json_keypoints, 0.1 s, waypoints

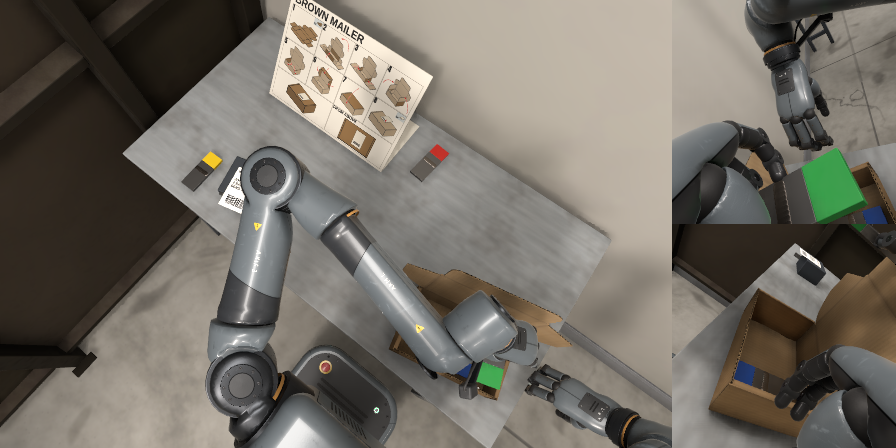R 399 -273 944, -1 0 -100, 9 100 0, 52, tips 17 13 123, 27 80 124, 6 81 125, -16 81 121. L 380 -90 1083, -2 6 -100, -48 87 6, 24, tips 18 -19 108, 26 -74 109, 6 -45 63, -14 -43 57. Base. Camera 192 130 1827, 25 19 -95, 62 -78 1
{"right": {"points": [399.5, -273.4, 1064.2, 395.5, -309.1, 944.3, 402.1, -237.8, 944.2], "thumb": [16.9, 12.7, 123.4], "index": [26.6, 80.5, 124.1], "middle": [5.6, 81.0, 125.0], "ring": [-15.6, 81.1, 121.1]}, "left": {"points": [382.2, -97.8, 1202.5, 369.6, -71.1, 1084.1, 390.9, -109.5, 1081.4], "thumb": [17.9, -18.7, 108.1], "index": [26.4, -73.7, 108.8], "middle": [5.6, -44.7, 63.4], "ring": [-13.6, -43.0, 56.6]}, "base": [0.0, 0.0, 0.000]}

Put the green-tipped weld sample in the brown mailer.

{"right": {"points": [398.3, -273.9, 1063.7, 394.5, -308.9, 943.6, 402.0, -237.9, 943.9], "thumb": [16.9, 13.6, 123.3], "index": [26.8, 80.6, 124.1], "ring": [-15.5, 80.7, 121.0]}, "left": {"points": [385.9, -81.8, 1128.5, 377.6, -62.6, 1009.5, 390.7, -88.1, 1008.0], "thumb": [18.9, -32.7, 105.1], "index": [25.4, -59.9, 102.7], "middle": [5.6, -44.8, 63.3], "ring": [-13.4, -42.1, 56.6]}, "base": [0.0, 0.0, -0.001]}
